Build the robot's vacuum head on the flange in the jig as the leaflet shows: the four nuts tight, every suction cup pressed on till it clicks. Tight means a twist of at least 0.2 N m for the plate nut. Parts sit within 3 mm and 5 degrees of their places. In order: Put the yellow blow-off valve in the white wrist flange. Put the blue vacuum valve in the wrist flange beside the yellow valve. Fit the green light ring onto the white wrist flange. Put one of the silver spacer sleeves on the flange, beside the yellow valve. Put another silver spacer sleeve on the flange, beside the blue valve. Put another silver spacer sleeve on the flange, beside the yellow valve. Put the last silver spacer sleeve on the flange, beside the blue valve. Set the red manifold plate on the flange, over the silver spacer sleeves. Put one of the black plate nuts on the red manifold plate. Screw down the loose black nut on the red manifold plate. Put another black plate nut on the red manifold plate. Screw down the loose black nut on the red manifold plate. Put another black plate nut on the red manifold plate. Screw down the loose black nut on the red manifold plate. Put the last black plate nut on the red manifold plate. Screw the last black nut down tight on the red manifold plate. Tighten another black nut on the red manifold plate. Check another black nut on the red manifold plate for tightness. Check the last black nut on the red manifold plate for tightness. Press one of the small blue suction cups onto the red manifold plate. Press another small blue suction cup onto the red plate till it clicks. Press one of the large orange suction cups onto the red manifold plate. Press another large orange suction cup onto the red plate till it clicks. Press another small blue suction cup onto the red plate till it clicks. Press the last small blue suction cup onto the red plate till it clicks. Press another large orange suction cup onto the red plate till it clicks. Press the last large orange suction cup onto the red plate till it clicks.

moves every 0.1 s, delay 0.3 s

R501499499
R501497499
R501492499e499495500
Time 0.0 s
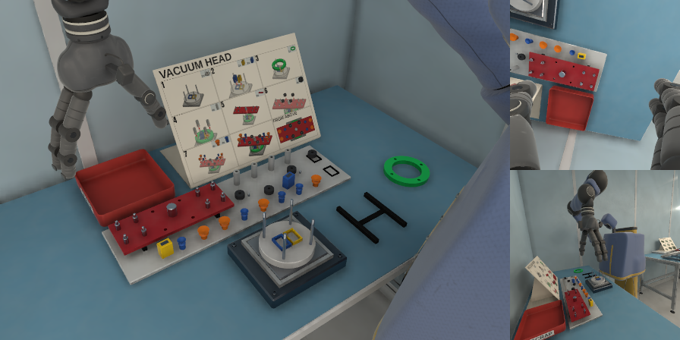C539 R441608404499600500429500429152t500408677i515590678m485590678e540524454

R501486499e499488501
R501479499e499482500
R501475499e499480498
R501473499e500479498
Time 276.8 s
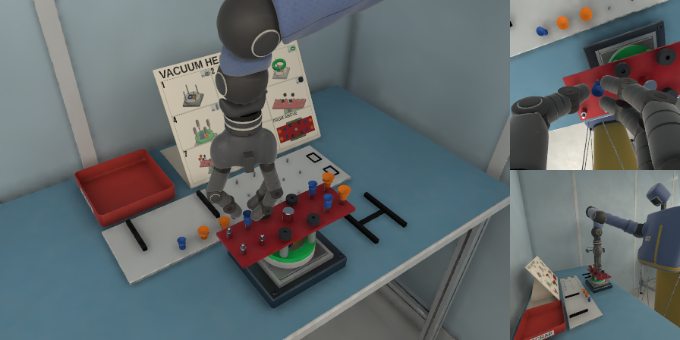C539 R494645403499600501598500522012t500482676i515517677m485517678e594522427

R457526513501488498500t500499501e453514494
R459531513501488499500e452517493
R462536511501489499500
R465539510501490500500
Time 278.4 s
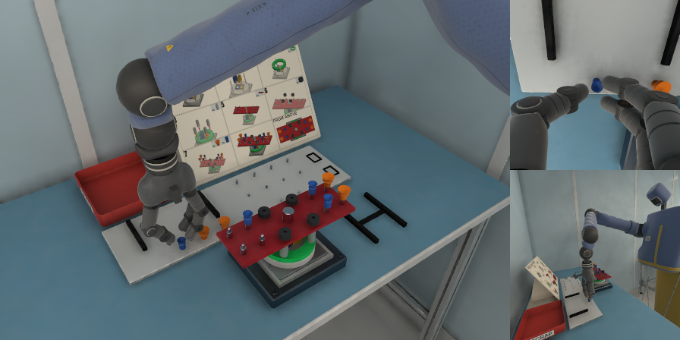C539 R459675415504600503583495555016t500480677i515518678m485518678e553540420

R500507499t500506500i500496501m500496501
R500504498t500506500i500496500m500495500
R500502498t500506500i500494500m500494500
Rt500502499i500498499m500497499
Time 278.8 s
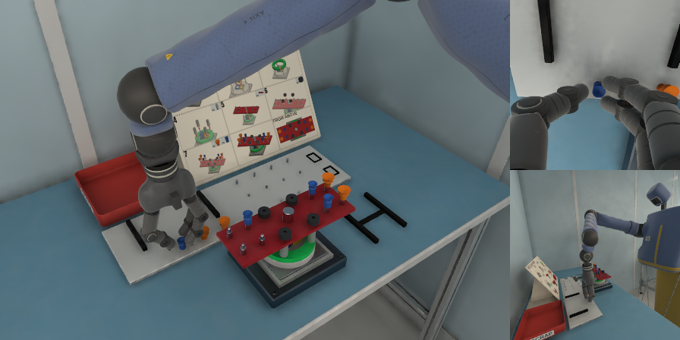C539 R459679415504600503583495555014t500481677i515518678m485518678e552543421

Rt500505497i500495498m500495498
Rt500509495i500493496m500493496
Ri500493497m500492497
Rt500509496i500493497m500492497
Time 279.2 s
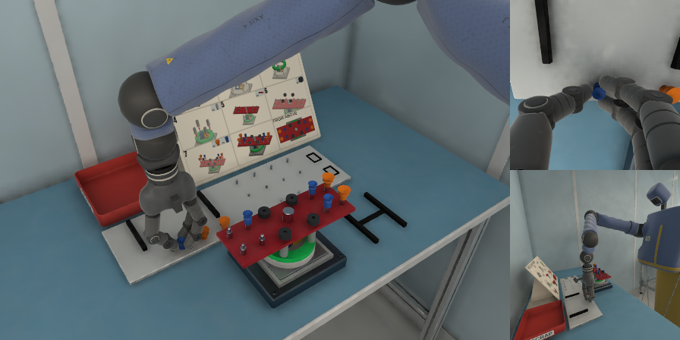C539 R459680415504600503583495555006t500486677i515515679m485515679e552543421

hold
hold
R501487498
R503474497500501500500
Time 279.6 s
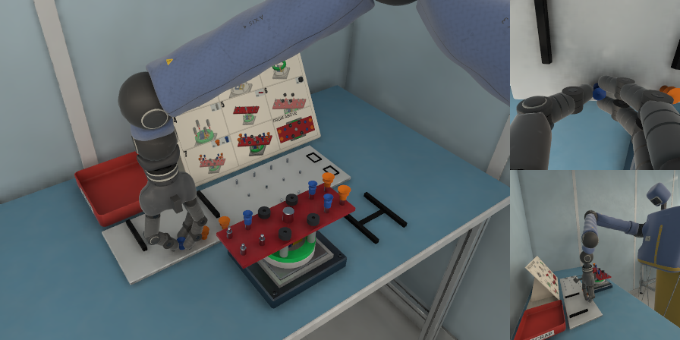C539 R459681415504600503583495555004t500487676i515514677m485514678e552544421

R512461493500503500500e515475499
R522454488500505500500
R530451483500506500500
R535452480500507499500
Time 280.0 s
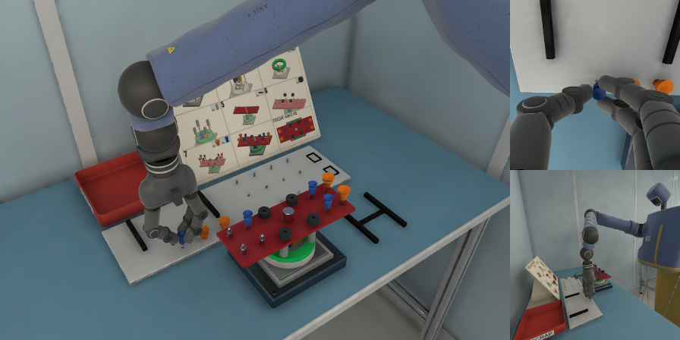C539 R460674414504600503584495554004t500487676i515514677m485514678e553540421

R539455478500508499500
R542458477499509499500
R545463475499510499500e541477501
R546471474499510498500
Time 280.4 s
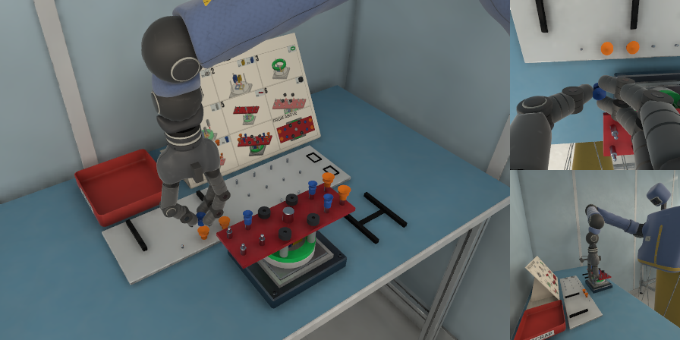C539 R474653407503600503589496546004t500487676i515514677m485514678e567526422

R541486476499508498500
R534502481499507499500
R520514488499505499500
R508517494
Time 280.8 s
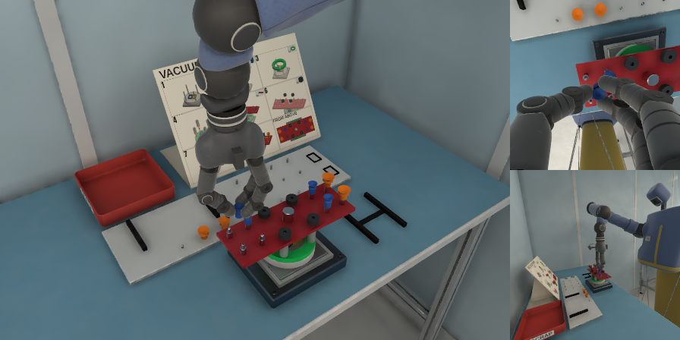C539 R493639397504600503594496533004t500487676i515514677m485514678e586516422

R501512497
R500505498500500499500
hold
hold
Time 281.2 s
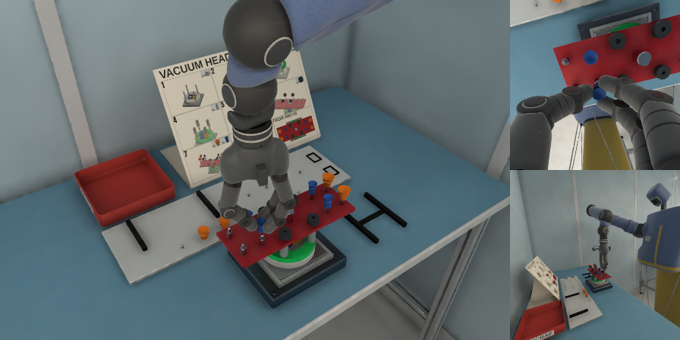C539 R501645393504600502596496528004t500487676i515514677m485514678e592519425

hold
hold
hold
R500500498
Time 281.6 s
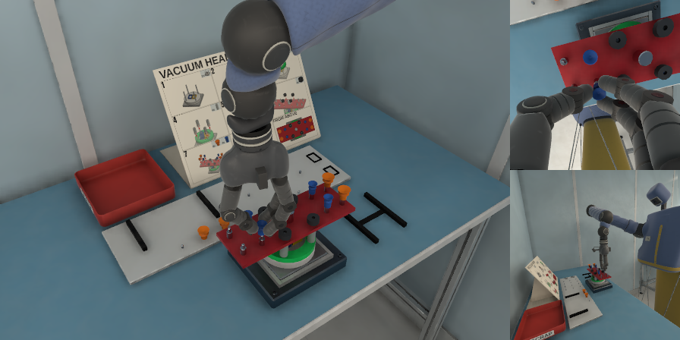C539 R501646393505600502596495528004t500487676i515514677m485514678e591520425

R500501498500500499500
R500503498
R499504499
R500504499
R500503499
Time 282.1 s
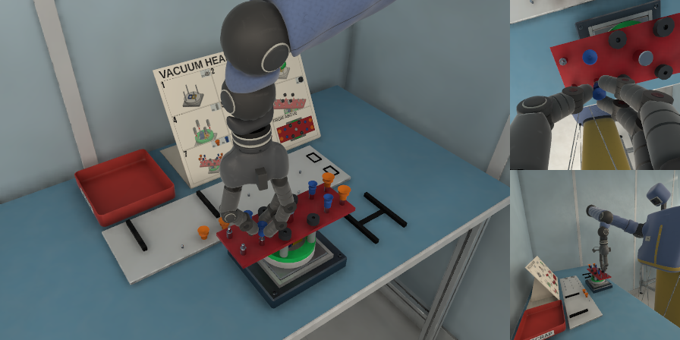C539 R501646393506600501596494528004t500487676i515514677m485514678e591520425

R500504498
R499504498
R499504499
R500504499
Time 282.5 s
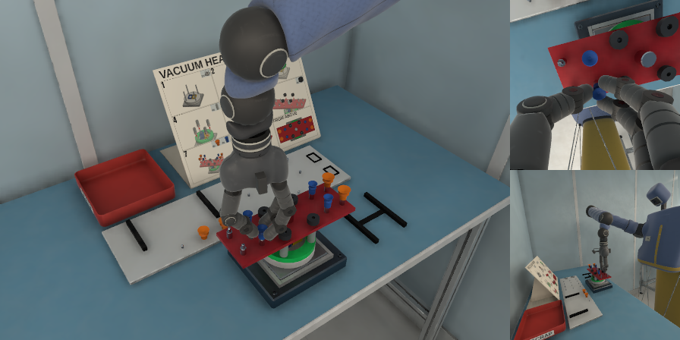C539 R501649393506600501596494528004t500487676i515514677m485514678e590521426

R500498499
R500498499
hold
hold
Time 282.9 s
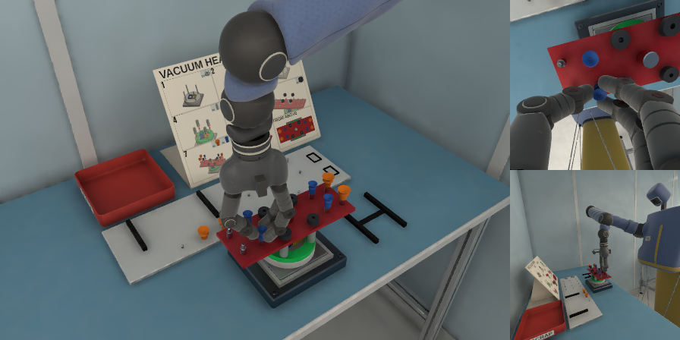C539 R501650393506600501596494528003t500488675i515513677m485513678e590522426

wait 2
Ri500494498m500493497
Rt500503499i500497499m500497499
R500498499t500496500i500502500m500502499
Rt500493501i500505501m500505500
Rt500493501i500505501m500505500
Ri500505501m500505501
Rt500498500i500502500
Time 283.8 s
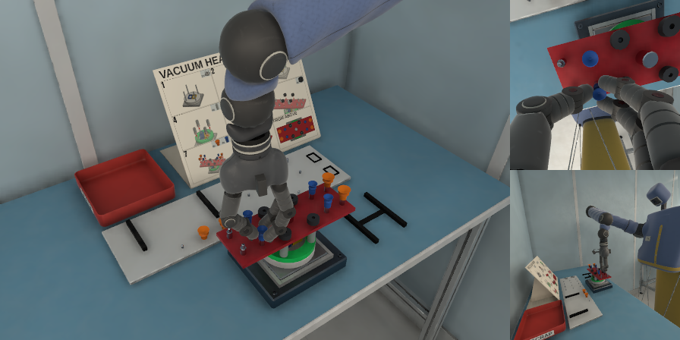C539 R501649393506600501596494528005t500486676i515514677m485514678e590522426

R499499498m500501500
Rm500499500
hold
hold
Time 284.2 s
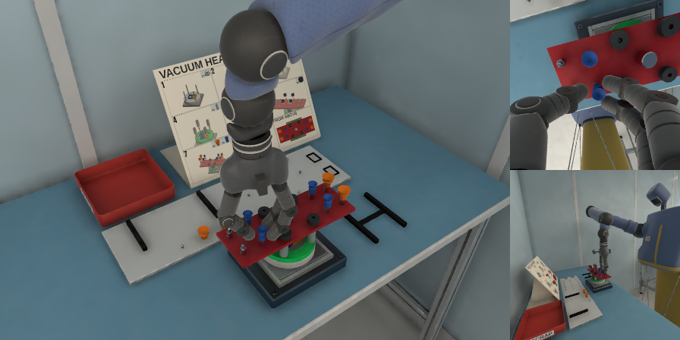C539 R501649393506600501596494528017t500480676i515519678m485519678e590522426

R499490499500501500500t500496500i500504500m500504500
R497481501500502500500e506490497
R490478508500508500500e500477489
R481481517500515500500e493478488
R473488525500522500500e486494494
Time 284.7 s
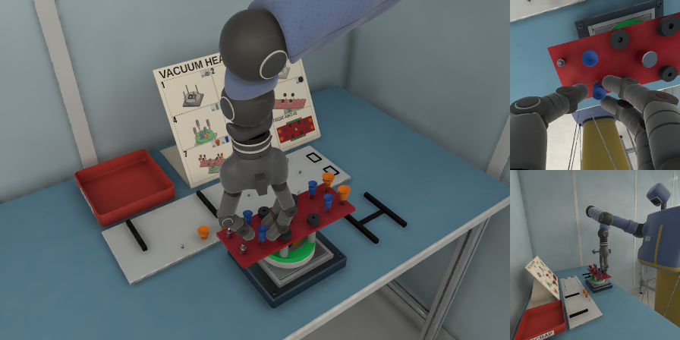C539 R501648393506600501596494528018t500479676i515520678m485519678e590522426

R468497530500526500500
R467506533501527500500
R468513531501526500500
R470521528501525501500
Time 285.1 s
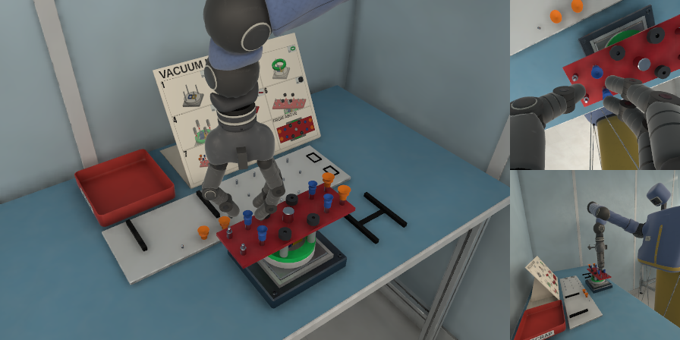C539 R494640400506600500600494507025t500476676i515523678m485523678e587514422

R472528526502523501500
R476537522502520501500e477532506
R481544517501516501500
R487545511501510501500
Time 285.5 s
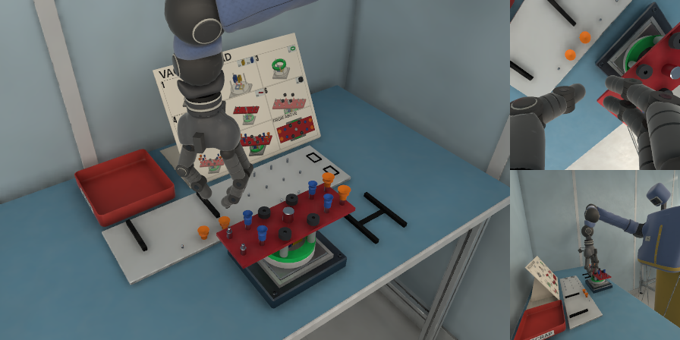C539 R480646414505600497595494468025t500476676i515523678m485523678e578524424

R493543506502506500500
R496532502502503501500
R498521498501501501500
R500509498
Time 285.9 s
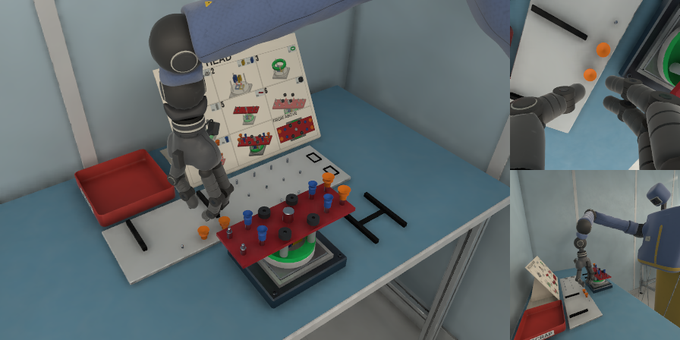C539 R471664422505600496584494446025t500476676i515523678m485523678e569538426

hold
hold
R499503500
R499508500
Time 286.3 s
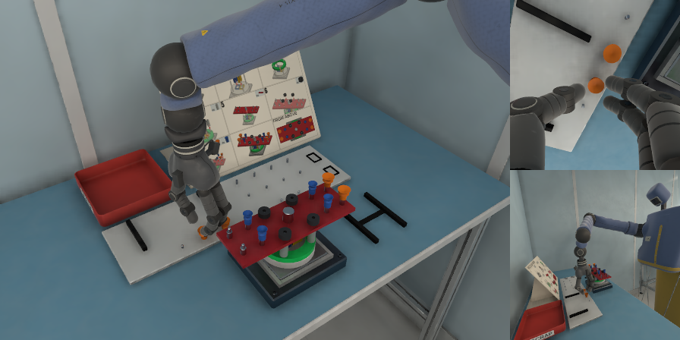C539 R470674423504600497582495444025t500476676i515523678m485523678e567545428

R499511500
R500511500t500504500i500496500m500496500
R500508499i500495500m500495500
R500504498t500504500i500495500m500495500
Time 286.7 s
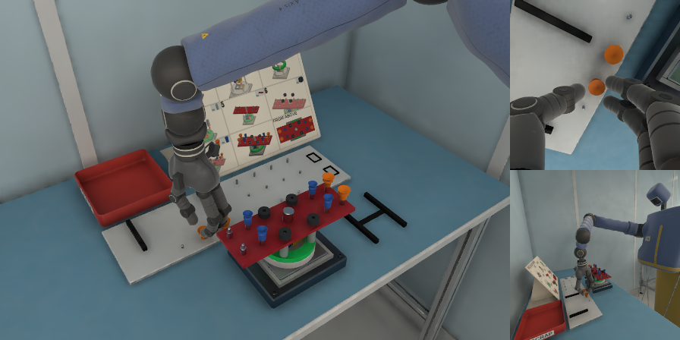C539 R470676423504600497583495444025t500476676i515523678m485523678e566546428

Rt500504500i500495500m500495500
Rt500501500i500499500m500499500
Rt500503499i500497499m500497499
Rt500507497i500494497m500495497
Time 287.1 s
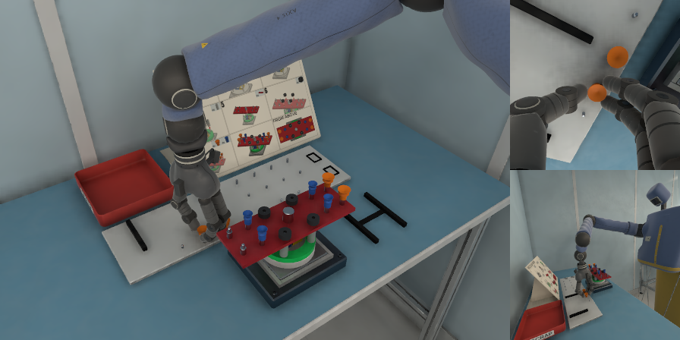C539 R470680424504600497583495444017t500479676i515519678m485519678e566549428

Rt500509496i500493497m500493497
hold
Rt500509497i500493498m500493498
hold
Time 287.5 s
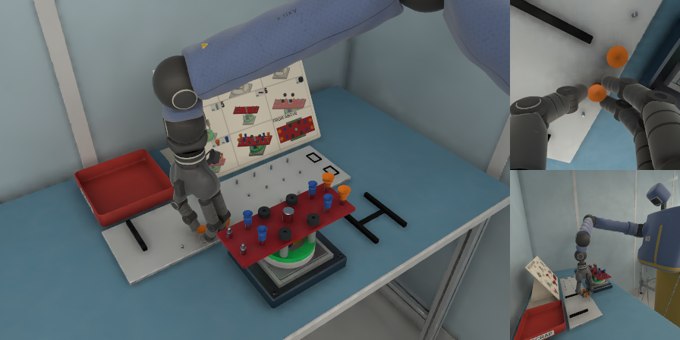C539 R470680424504600497583495444015t500480676i515518678m485517678e566549428

R500497499
R500488499
R500477498500501500500e501486497
R503463493500505500500
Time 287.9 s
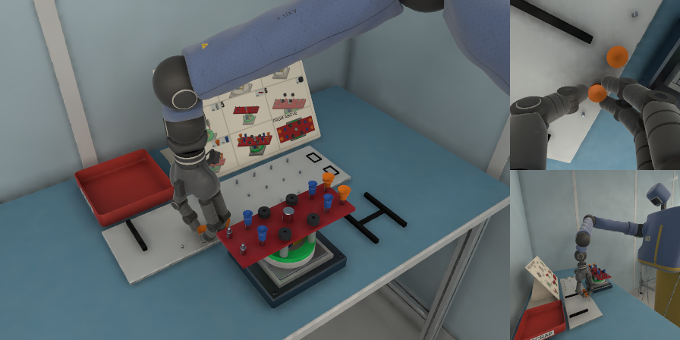C539 R470680424504600497583495444014t500481676i515517678m485517678e566549428

R507453487500509500500
R513450479500515499500
R516453474500520499500e519470496
R519458469500524499500e520465493
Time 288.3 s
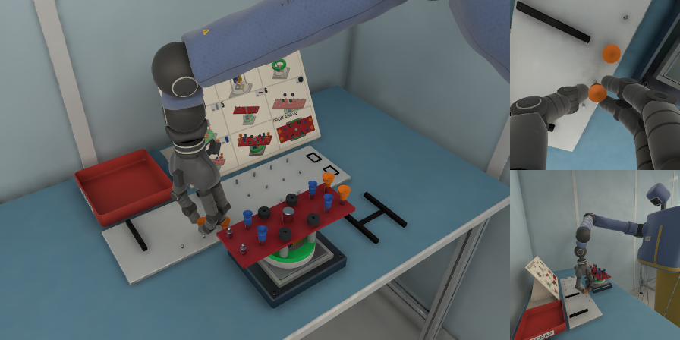C539 R471671423504600497581495441014t500481676i515517678m485517678e568542428

R520463466499526499500e522474496
R521472466499527499500e522484499
R520481468499526499500e517481496
R514494476499519499500e511489498
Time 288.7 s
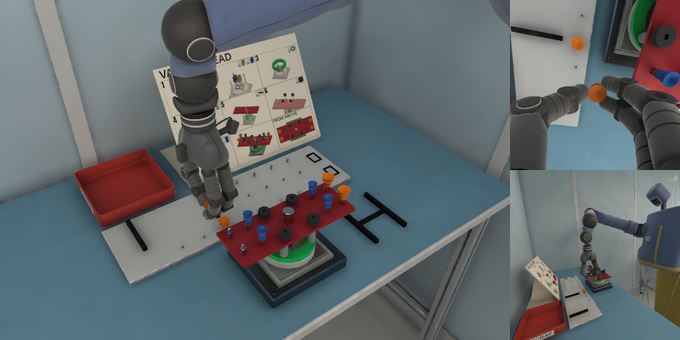C539 R478651413502600497561496421014t500481676i515517678m485517678e578529426

R508504484499512499500e504502502
R503507492
R501503497
hold
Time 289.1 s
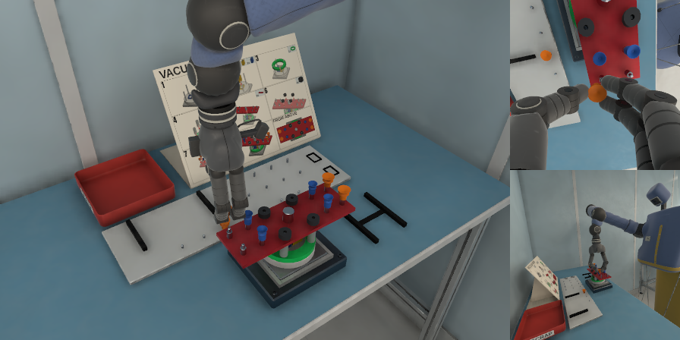C539 R486643400501600496530496405014t500481676i515517678m485517678e585521425

hold
hold
hold
hold
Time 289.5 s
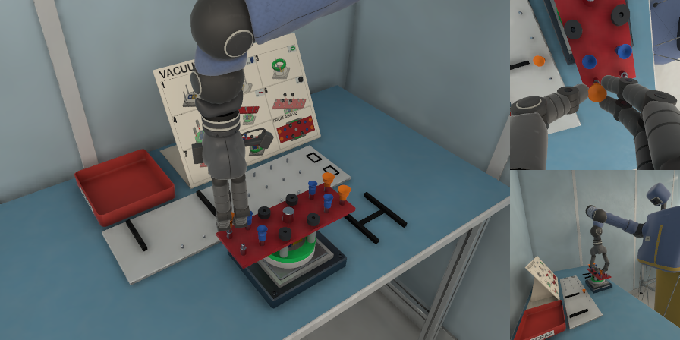C539 R487645399501600495525495403014t500481676i515517678m485517678e586522425

R499501498502500499500
R499503498504500498500
R499503498
R500503498
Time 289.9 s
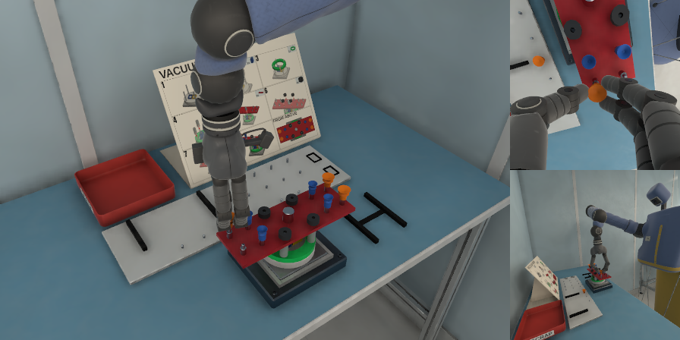C539 R487645399501600495525495403014t500481676i515517678m485517678e586522425

R501504498
R500504499
R499504499
R499504498
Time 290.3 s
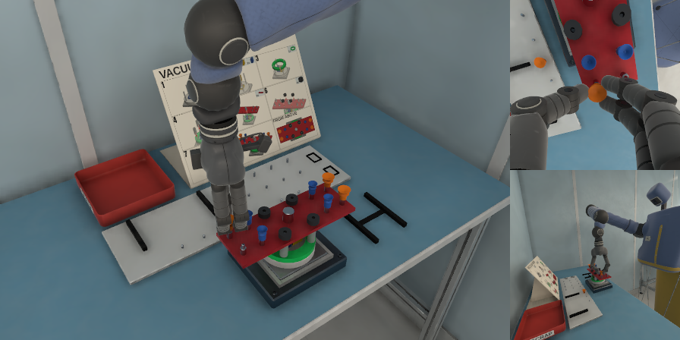C539 R487647398503600498525498403014t500481676i515517678m485517678e583522425

R500504498
R500504498
R500499499
hold
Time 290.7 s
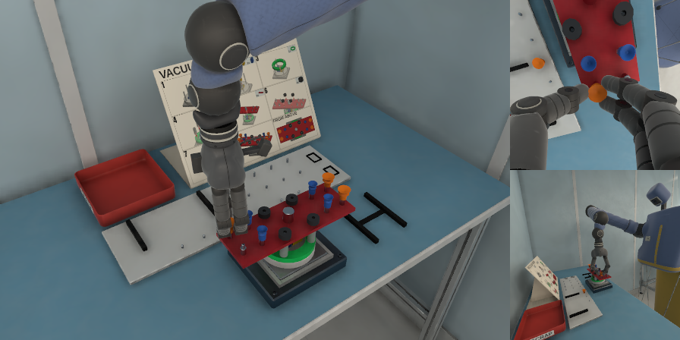C539 R487649398503600498525498403013t500481676i515517678m485516678e582523425

hold
hold
hold
hold
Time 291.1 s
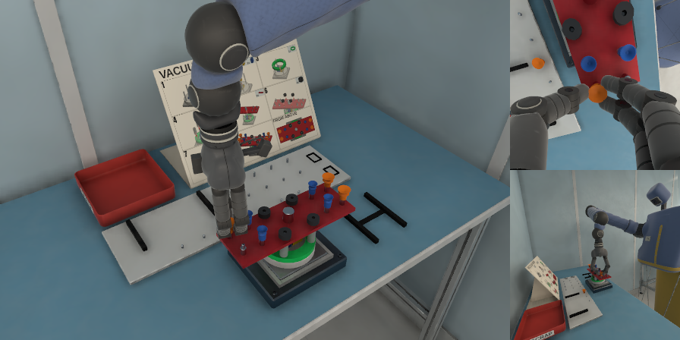C539 R487649398503600498525497403013t500482676i515517678m485516678e582524425

R499498498t500505498i500495498m500496499
Rt500501500i500499500m500499500
Rt500499500i500501500m500501500
R500498499t500498500i500503500m500503500
Rt500498500
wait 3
Rt500501500
hold
hold
R499489498t500498500i500502500m500502500
R499479500500502500500
R499478509500508500500
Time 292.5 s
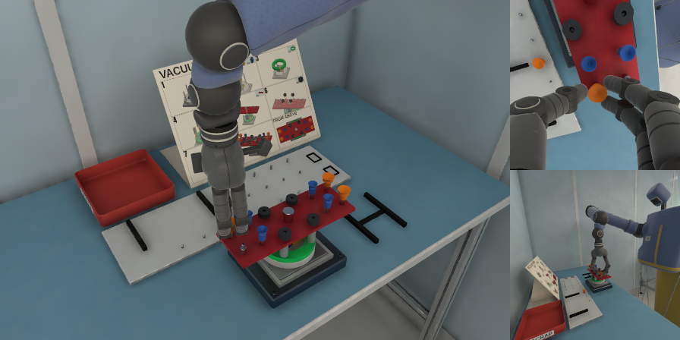C539 R487649398503600498525498403018t500479676i515520678m485520678e582524425

R497484520500515500500t500499500i500501500m500502500
R495497531500522501500t500499500i500501500
R494511537500527501500t500499500e506518509
R494522539500529501500t500499500e504524511
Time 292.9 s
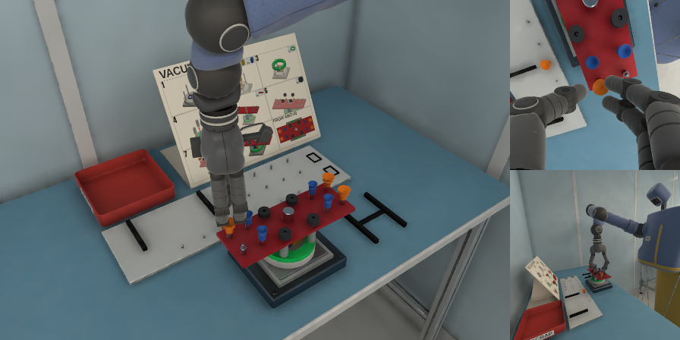C539 R487642401503600498517498402022t500477676i515522678m485521678e585521424

R494528536500528501500e502529512
R496535532500525501500
R496540529500522501500
R496542522501517501500
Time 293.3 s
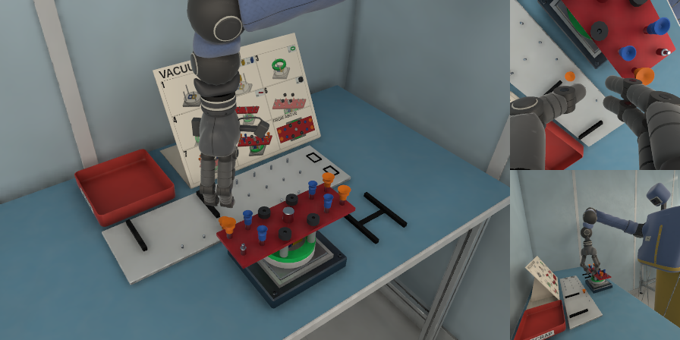C539 R484648418500600496478496403024t500476676i515523678m485523678e587527428

R497541515501512501500e497531508
R499533507501506501500
R500523502501503501500
R500511499
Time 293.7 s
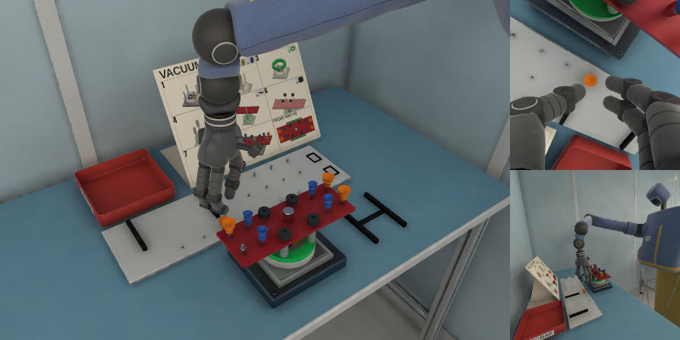C539 R483666429498600495450495413024t500476676i515523678m485523678e587542433

hold
hold
hold
R500503499
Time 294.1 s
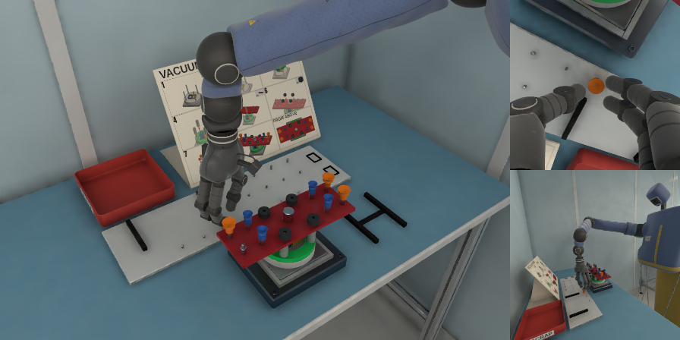C539 R483674431497600496446495416024t500476676i515523678m485523678e586549434

R500508500
R500511500
R500510499t500504500i500495500m500496500
R500507499m500495500
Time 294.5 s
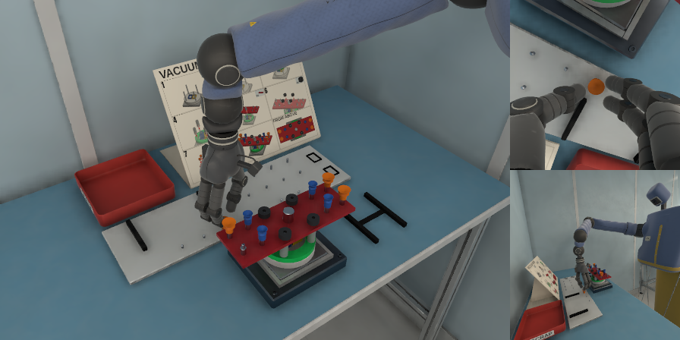C539 R483676431497600496446495416024t500476676i515523678m485523678e586549434

R500503499t500504500i500495500m500495500
R500501498t500501500i500494500m500495500
Rt500501499i500498499m500499499
Rt500505498i500496498m500497498
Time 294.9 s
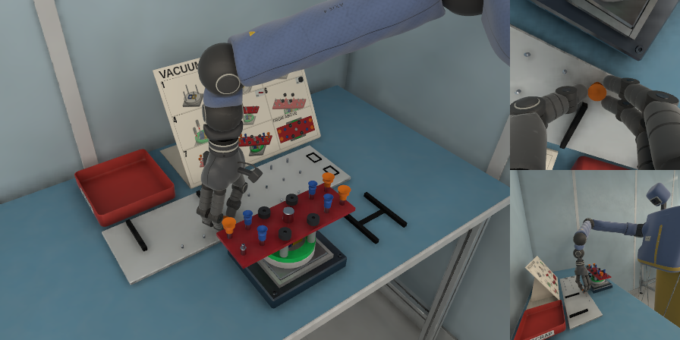C539 R483680432497600496446495416018t500479676i515519678m485519678e586552435

Rt500509497i500495498m500495498
Rt500510497i500494498m500494498
Ri500493497
Rm500493498
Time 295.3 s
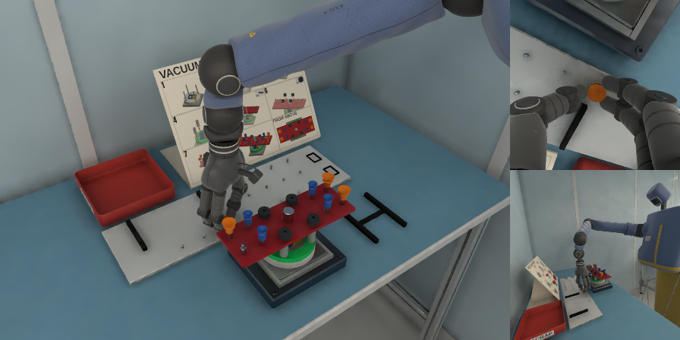C539 R483680431497600496446495416015t500480676i515517678m485517677e586553435

Ri500492497
R499497499
R499487499
R500475498e501485497
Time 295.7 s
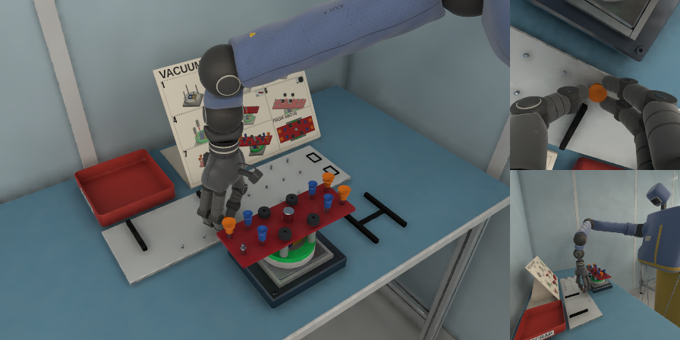C539 R483680431497600496446495416014t500481676i515517678m485517678e586553435

R501460494500499500500e505474495
R502449490500497500500
R504444482500495499500
R506446473500494499500
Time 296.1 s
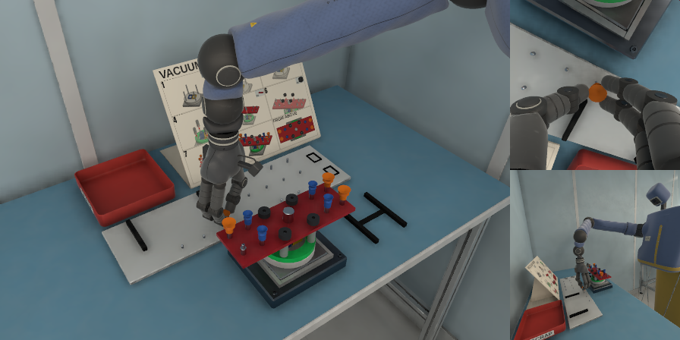C539 R483673431497600496446495416014t500481676i515517678m485517678e586549434

R508452463499492499500e509470492
R511459456499490499500e508473492
R512469449500488499500e507478493
R513480445499487499500e503482493
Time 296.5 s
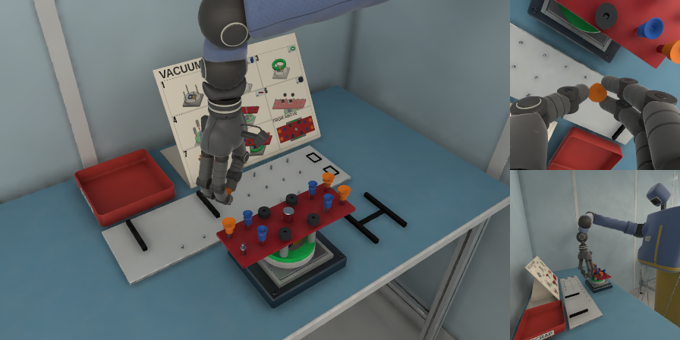C539 R485650422497600496453495412014t500481676i515517678m485517678e591535431

R513493446499487499500e498476489
R512505452499488499500e494482491
R508513466499491499500e494499499
R504516482e495509504
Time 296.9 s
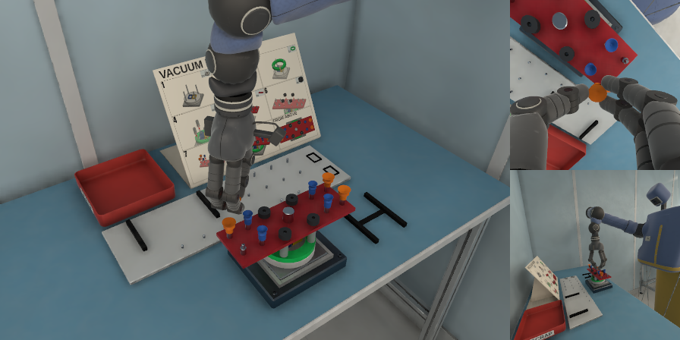C539 R491639401498600496469496405014t500481676i515517678m485517678e594524428

R502512493
R501505497499499500500
hold
hold
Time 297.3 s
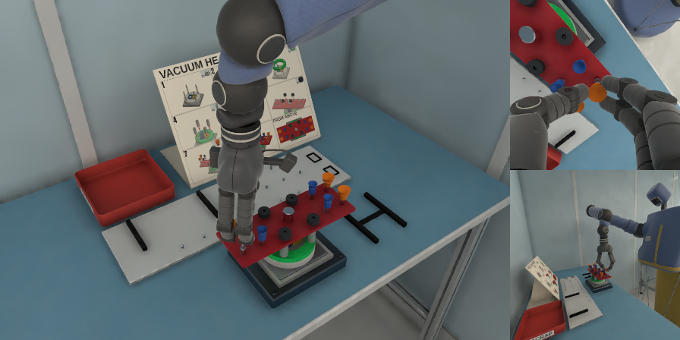C539 R494645389499600496479496402014t500481676i515517678m485517678e591520426

hold
hold
hold
R499501497503500498500
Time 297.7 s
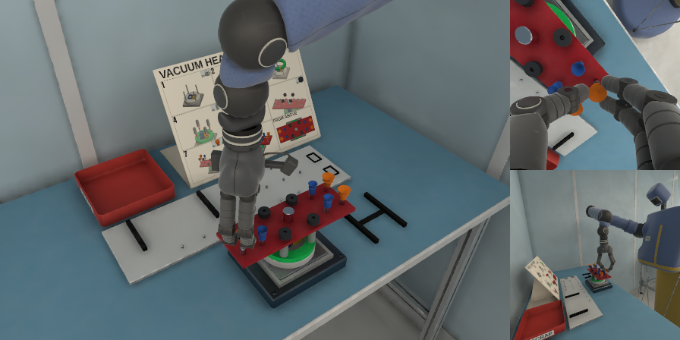C539 R494645389499600495480495402014t500481676i515517678m485517678e591521426

R498502496506500497500
R498503497505500498500
R499503498
R501504499
R500504499
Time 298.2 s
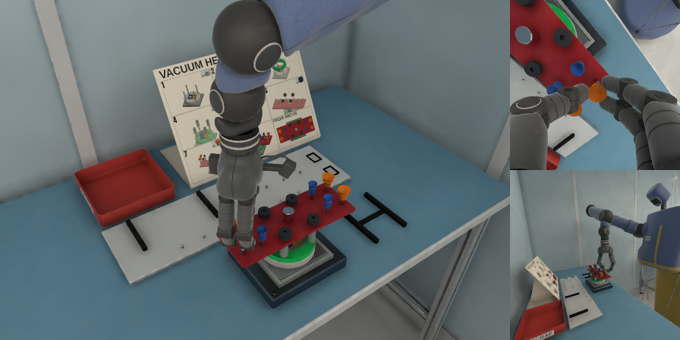C539 R494646388501600499480499402014t500481676i515517678m485517678e587520425

R499504499
R499503498
R500503498
R500504498
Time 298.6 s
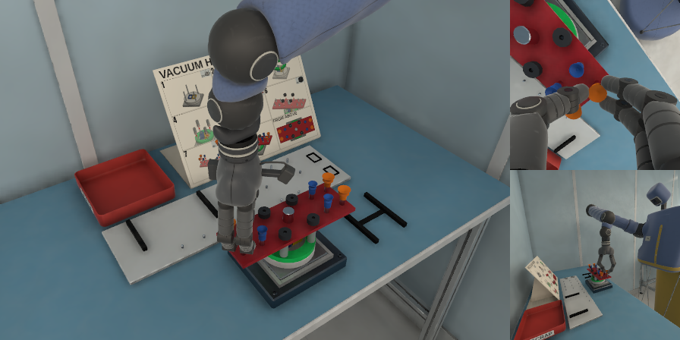C539 R494648388501600500480501402014t500481676i515517678m485517678e586521425

hold
R499498499
hold
hold
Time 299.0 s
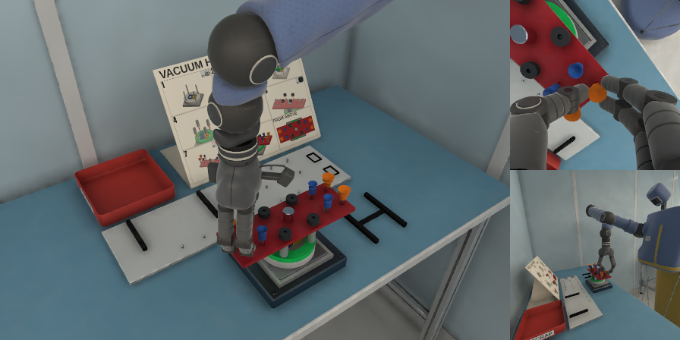C539 R494649388501600501480501402013t500481676i515517677m485516677e585522425

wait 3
Rt500504499i500496499m500497499
Rt500501500i500499500m500499500
Rt500499500i500501500m500502500
Rt500497500i500503500m500503500
hold
hold
Rt500500499
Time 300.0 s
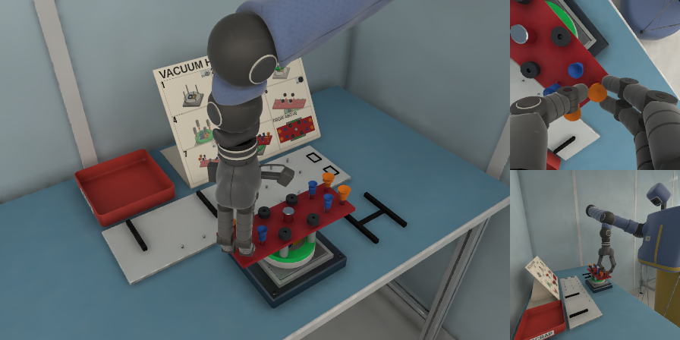C539 R494649388502600501480501402016t500480676i515519678m485518678e585522425

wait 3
Re500495498
Re498483492
Re496475487
Re495474485
